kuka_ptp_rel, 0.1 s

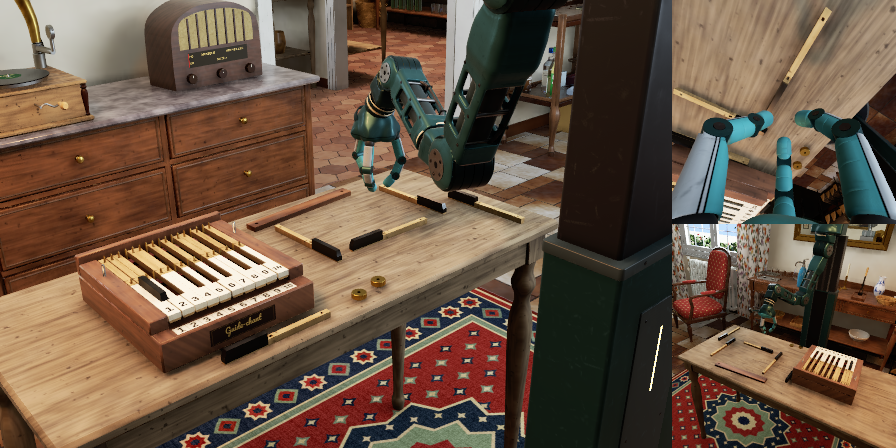R joints 21 20 98 13 -80 162, 507 -140 146, 1 0 -100, -100 0 -1, 30, tips 0 -23 152, 20 12 153, -20 12 152. Torso joints 716. Base. Camera -562 827 680, 72 -57 -40, -64 -77 -3

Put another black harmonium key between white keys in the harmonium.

PTP_REL {A1 0.09, A2 -0.27, A3 0.66, A4 0.08, A5 -0.28, A6 0.00}
GRIP(30.1)
